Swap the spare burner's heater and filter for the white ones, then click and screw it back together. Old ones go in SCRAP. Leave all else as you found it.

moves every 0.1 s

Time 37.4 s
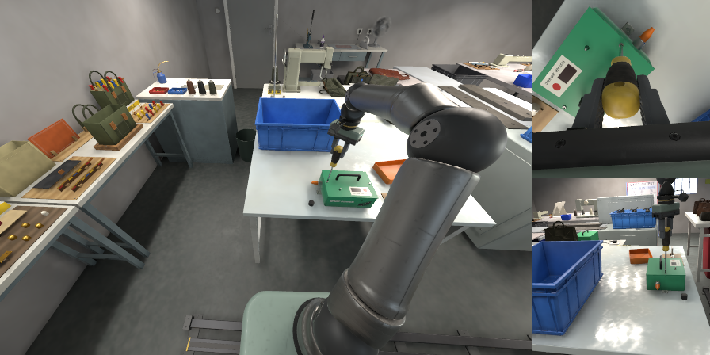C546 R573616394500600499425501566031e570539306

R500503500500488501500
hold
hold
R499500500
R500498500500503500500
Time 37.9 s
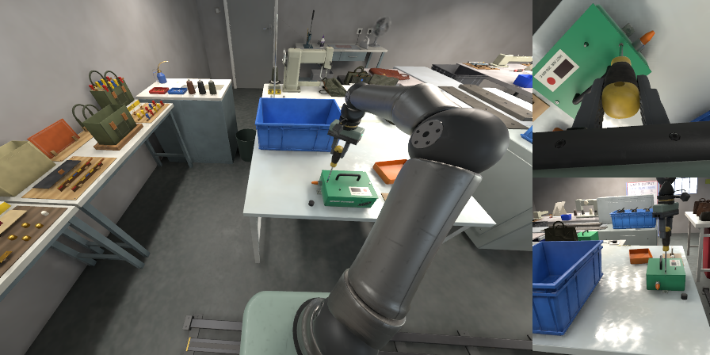C546 R573616394500600499422500562031e570539306

R500498500500524500500
R500498500500547501500
R500499500500557500500
R500499500500559500500
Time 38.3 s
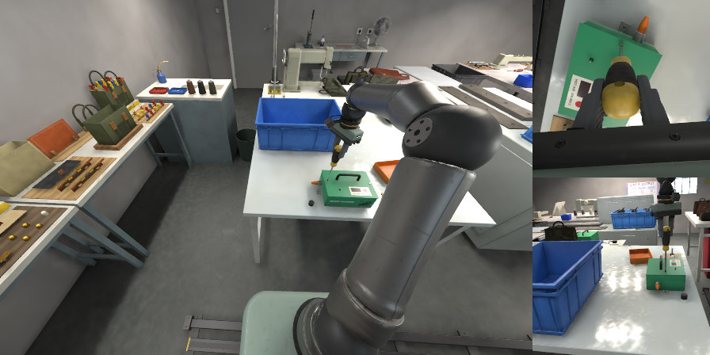C546 R573615394499600500470500595031e567538306

R500500499500559500500
R501500499500559500500
R500500499500558500500
R500500500500559500500
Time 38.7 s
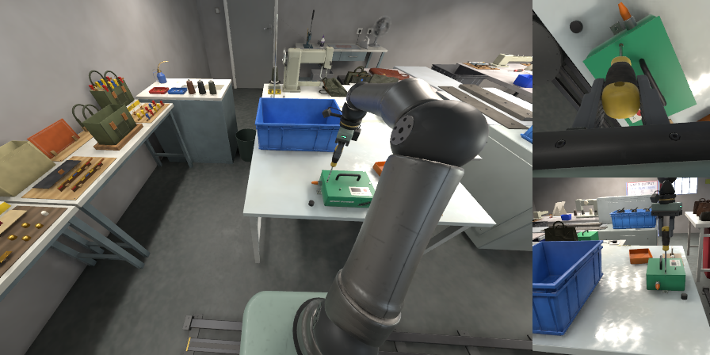C546 R574615394499600501555500583031e561536306

R500500500500559500500
R500500500499559500500
R499499499500558500500
R499499499500559500500
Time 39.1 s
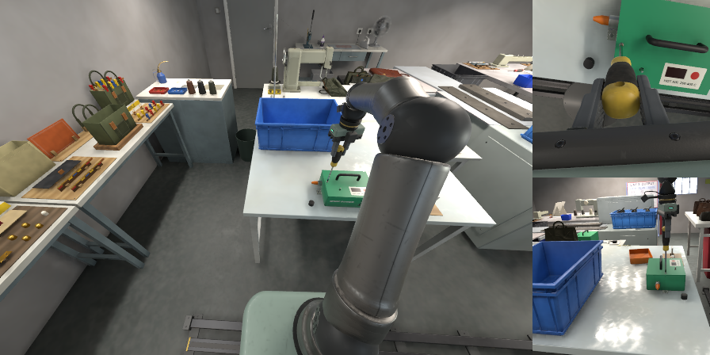C546 R574615394500600501600500509031e556536307

R499499499500559500500
R500500500500559500500
R499500500500559500500
R499500501500559500500
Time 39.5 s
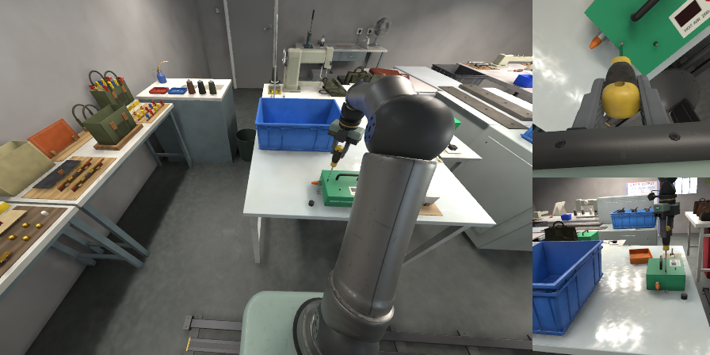C546 R573615394500600501569500427031e551536308

R500500501500558500500
R500500501500558500500
R499500500500559500500
R499500501500559500500
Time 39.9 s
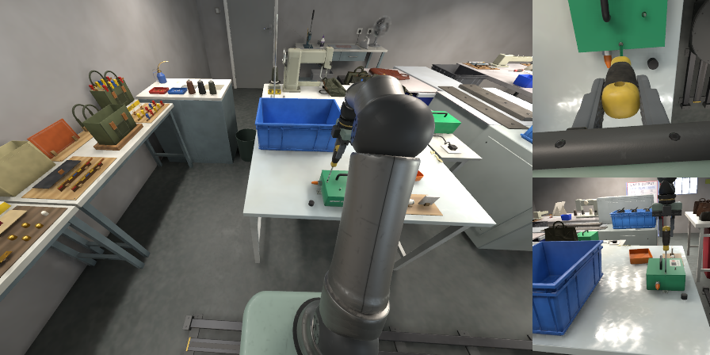C546 R573615394501600500487500401031e547536310

R500500501500559500500
R500501501500555500500e494502503
R500503500500534500500
R500504499500508500500
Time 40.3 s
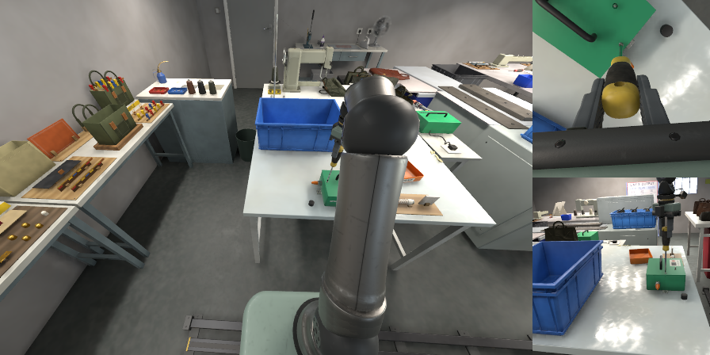C546 R573615394501600500424500435031e544537311

R499504500500479501500
R499504499500456501500
R500503499500447501500
R500503499500445501500
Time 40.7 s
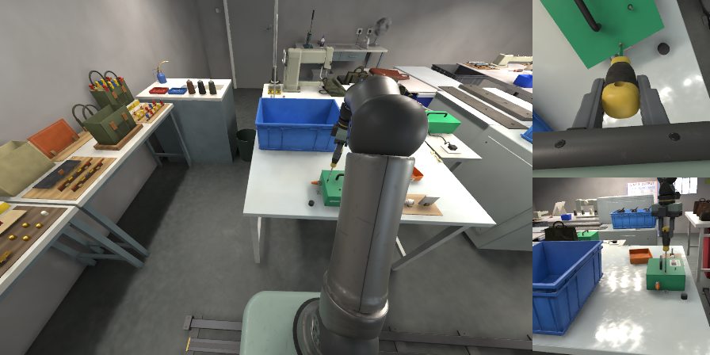C546 R573616394501600500456501410031e546536310

R500503500499444500500
R500503500499445500500
R500503499499445501500
R501503499500444501500
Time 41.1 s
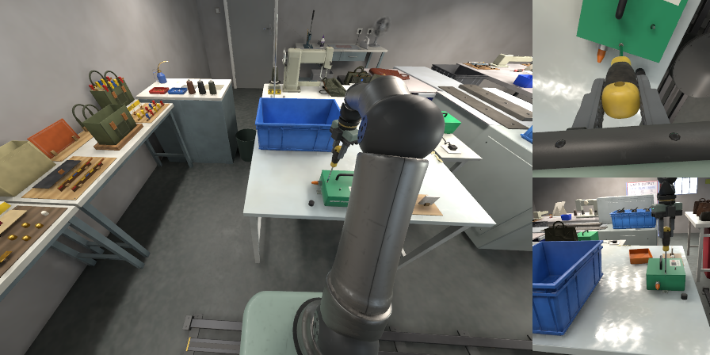C546 R573616394501600500536500407031e550536309

R500503499500444500500
R500503500499444500500
R501503500499445500500
R501503500500445501500
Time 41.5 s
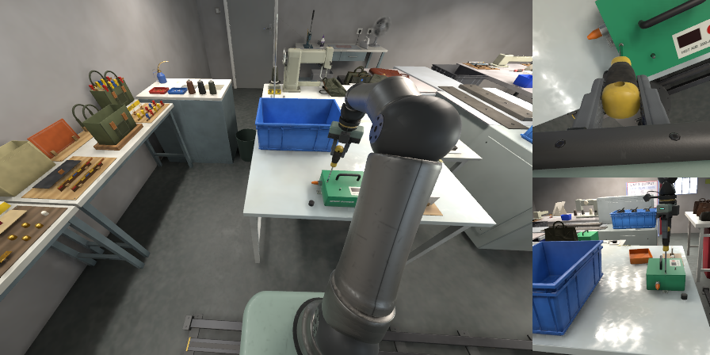C546 R573616394501600501596500473031e555536307

R501503500500445500500
R500503501500444500500
R500503501500444500500
R500503501500444500500
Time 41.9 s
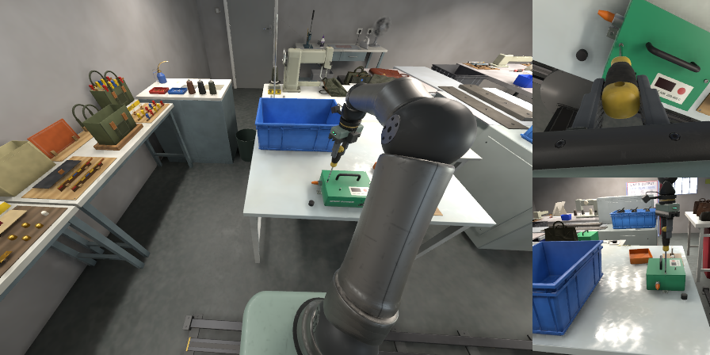C546 R574616394500600501585500553031e559536307

R500503501500444500500
R500503501500444501500
R500503501500445501500
R500503501500445500500
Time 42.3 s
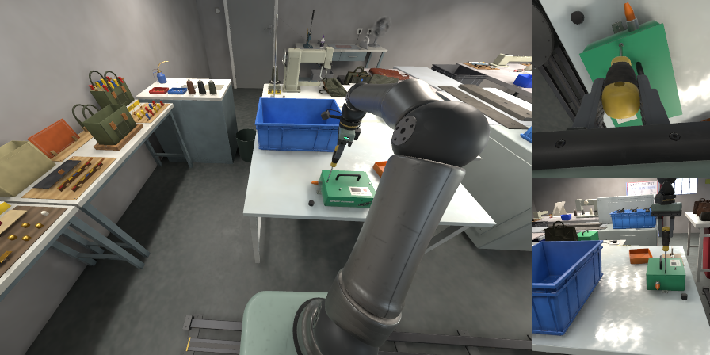C546 R574616394500600500529500596031e563537307

R499503501500444500500
R500503500500444501500e516505499
R500503500500445501500
R500503500500448501500
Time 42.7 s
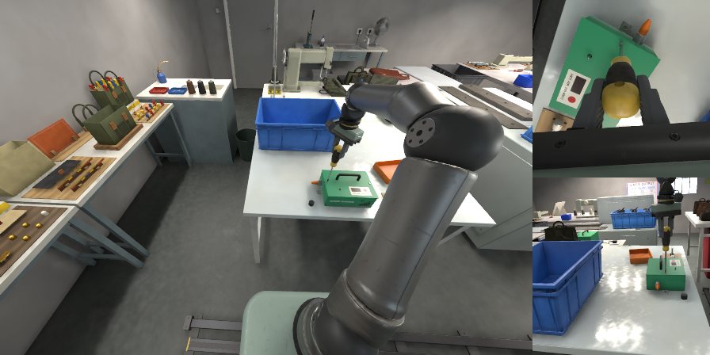C546 R573615394500600500440500580031e569539306

R499503500500467500500
hold
R500503500
R500503501500499501500
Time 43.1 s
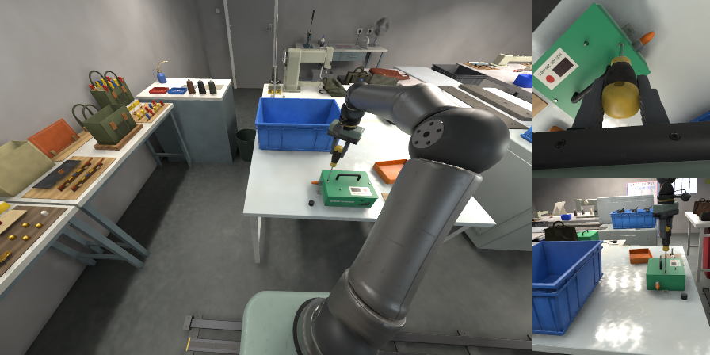C546 R573615394500600500420501560031e571539306

hold
R500502500
R500500500
R500498500500504501500
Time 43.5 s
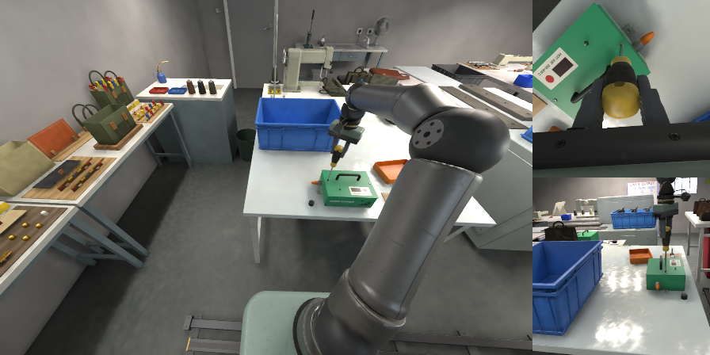C546 R574615394500600499420500561031e571539306

R500498500500525500500
R500498500500546500500
R500499500500556500500
R500500500500559500500
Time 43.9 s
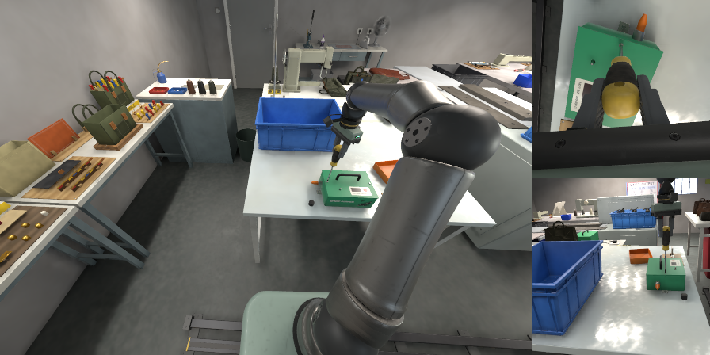C546 R574615394499600500478500598031e567538306

R500499499500559500500
R500500499500558500500
R500500499500558500500
R500500499500559500500
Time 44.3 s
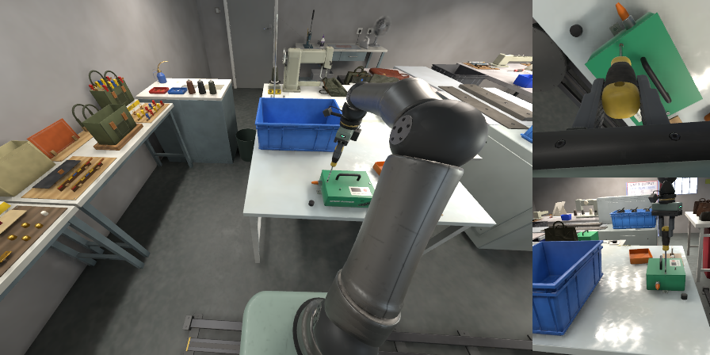C546 R574615394499600501562500579031e562536306

R500500499500559500500
R500500500499559500500
R500499500499559500500
R499499500500559500500
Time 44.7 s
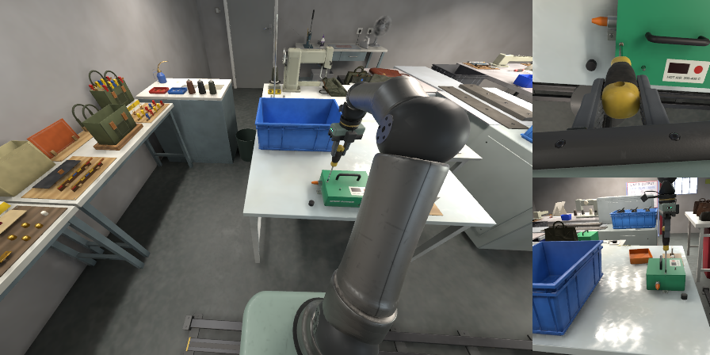C546 R574615394500600500600500501031e557536307

R499500499500559500500
R499500500500559500500
R499500500500559500500
R499500500500559500500
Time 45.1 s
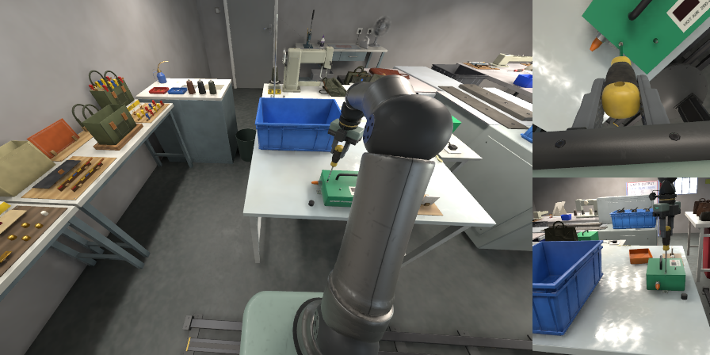C546 R573615394500600500571500430031e552536308

R499500501500559500500
R500500501500559500500
R500500501500559500500
R500500500500559500500e493501503
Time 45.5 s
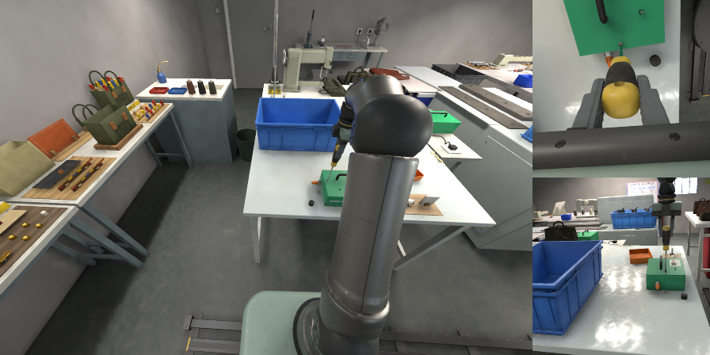C546 R573615394501600500478500402031e547536310

R499500500500558500500
R500501500500555500500
R500503501500534500500
R500504500500507500500
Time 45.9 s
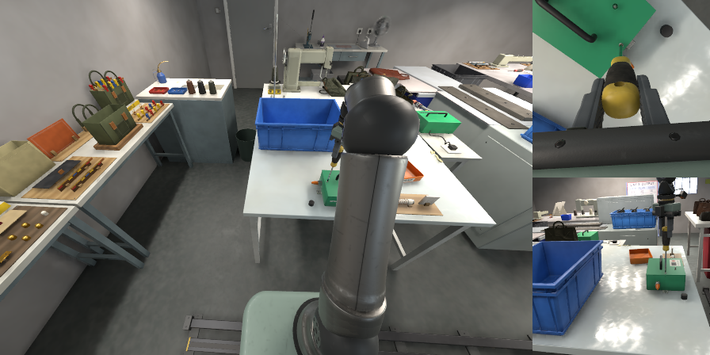C546 R573615394501600500425500434031e544537311

R499504499500477501500
R499504499500453501500
R500503500499442501500
R500503500499440501500
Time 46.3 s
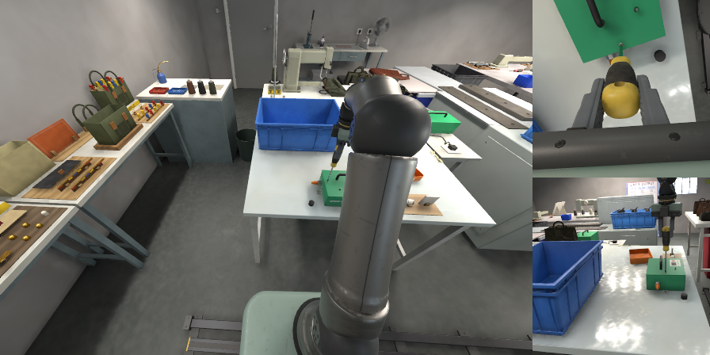C546 R573616394501600500473500404031e547536310

R500503499500440501500
R500503499500440500500
R500503500499440500500
R501503500499440500500
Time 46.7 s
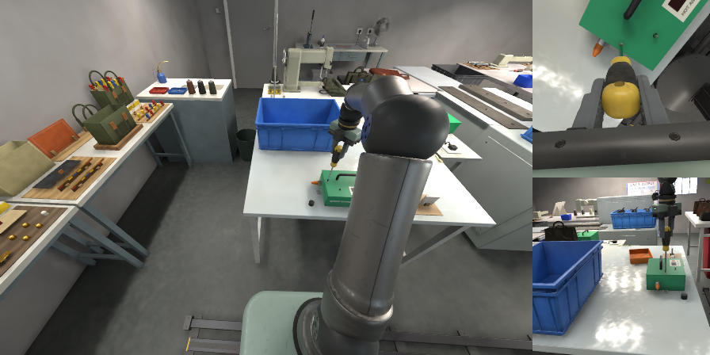C546 R573615394501600500567500425031e551536308

R501503499500440501500
R501503500500439501500
R500503500499440500500
R500503500500440500500
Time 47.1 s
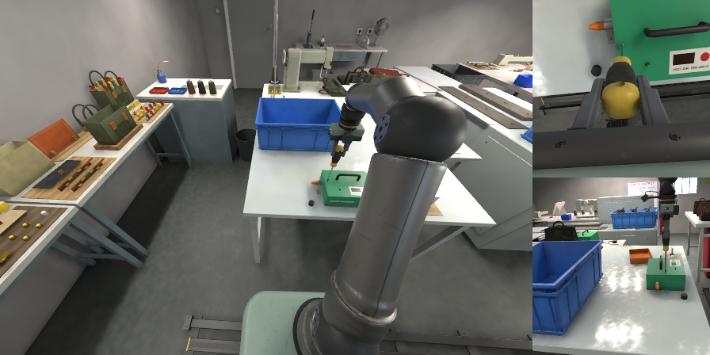C546 R573615394501600501600499506031e556536307

R501503500500440500500
R501503501499440501500
R500503501499440500500
R500503500500439500500e516503498
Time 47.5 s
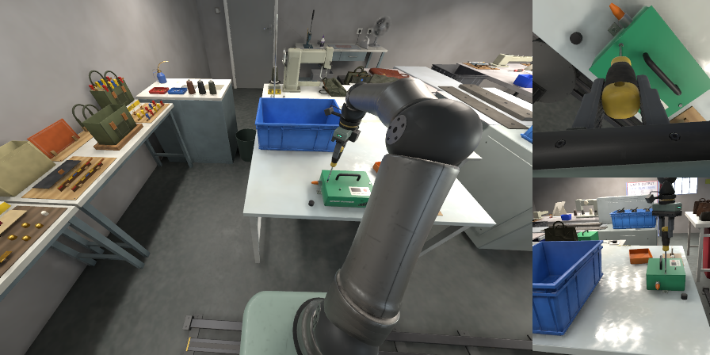C546 R574615394500600501558499582031e560536307

R500503500500440501500
R501503501500440501500
R500503501500440500500
R499503501500440500500
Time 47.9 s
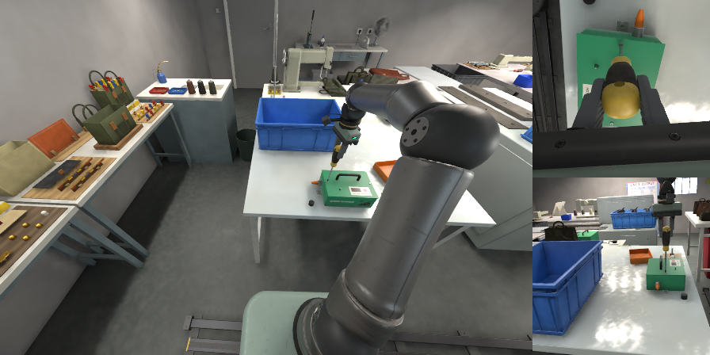C546 R574615394500600500472500596031e566538306

R500503501500440501500
R500503500500444501500
R500503500500464501500
hold
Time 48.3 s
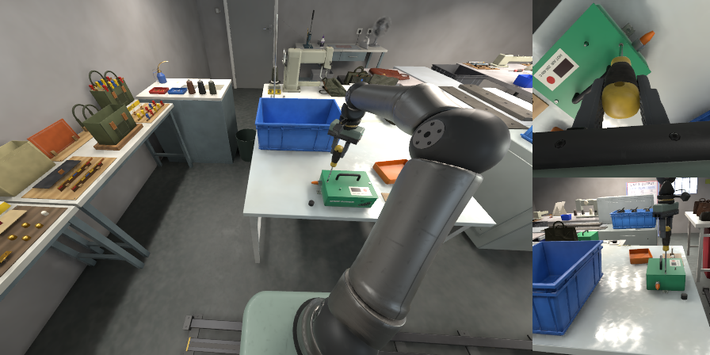C546 R573615394500600500420500560031e571539306

hold
hold
R499500500
R499498500500503500500
R500498500500524500500
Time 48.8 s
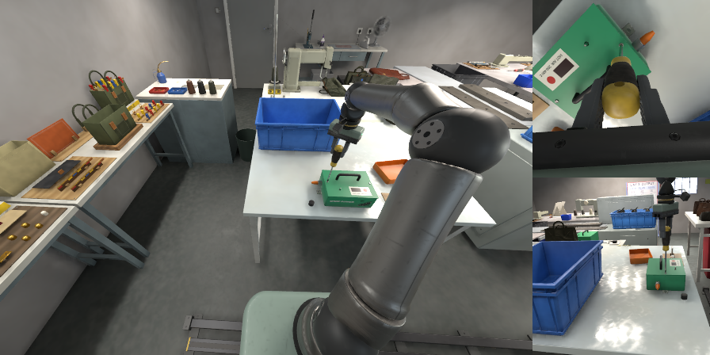C546 R573615394500600499424501565031e571539306

R501498500500547501500
R501499500500557501500
R500499500500558500500
R500500499500558499500
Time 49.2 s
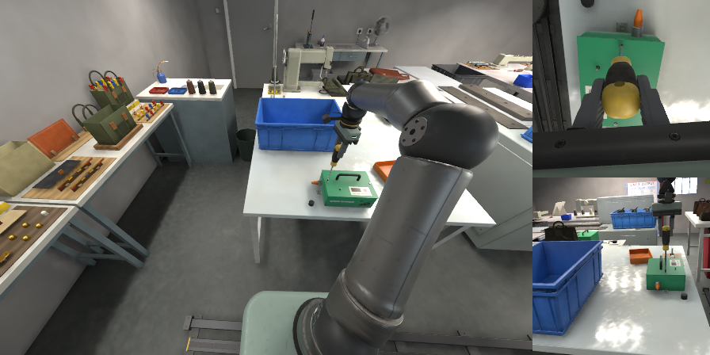C546 R574615394499600500499500600031e566538306

R500500499500559499500
R500500499500559500500
R500499499500559500500
R500500500500559500500
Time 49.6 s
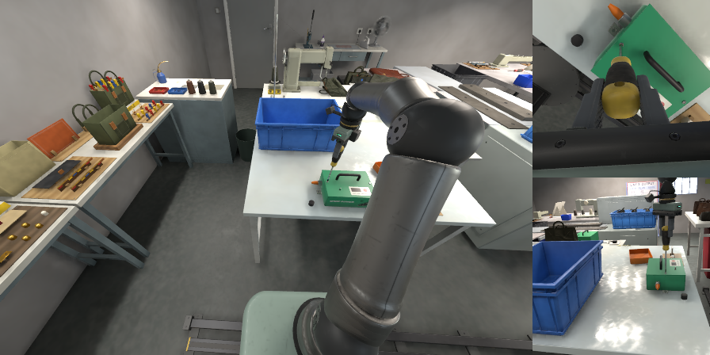C546 R574615394500600501578500563031e560536306

R500500500500559500500
R500500500500559500500
R499499499500559500500
R499499500500559500500
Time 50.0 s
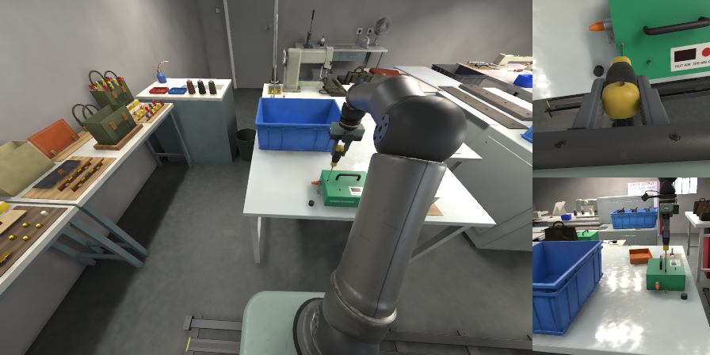C546 R573615394500600501598500478031e555536307

R500500500500559500500
R500500500500559500500
R499500500500558500500
R499500500500558500500
